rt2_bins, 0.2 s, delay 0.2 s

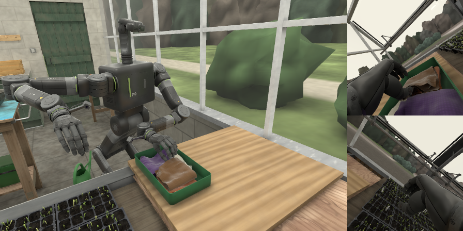R 383 -533 1059, 56 -12 -82, 80 -19 57, 30, tips 15 24 124, 21 69 126, 4 69 126, -12 70 122, -27 72 109. L 424 -178 857, 70 -12 -71, -70 12 -71, 34, tips 15 -22 125, 21 -71 125, 4 -71 125, -13 -72 121, -28 -74 109. Base. Camera 963 -796 1379, -58 73 -36, 79 61 -4

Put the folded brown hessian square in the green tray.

0 128 128 128 128 128 128 176 128 128 128 128 128 128 128 128 128 128 128 128 128 128 128 126 129 128 128 128 128 165 128 128 128 128 128 128 128 128 128 128 128 128 128 128 128 128 128 128
